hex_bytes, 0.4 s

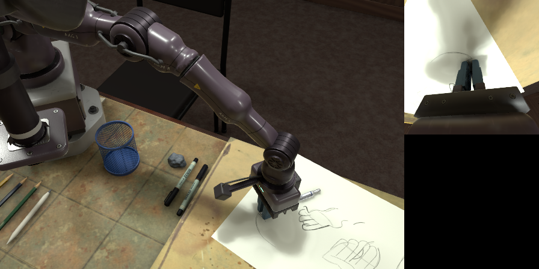R 122 674 403, 0 100 0, -39 0 92, 8. Camera 700, -1 74 67, 100 2 0

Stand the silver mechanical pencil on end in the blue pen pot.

85C8476CC7F6856801FFF
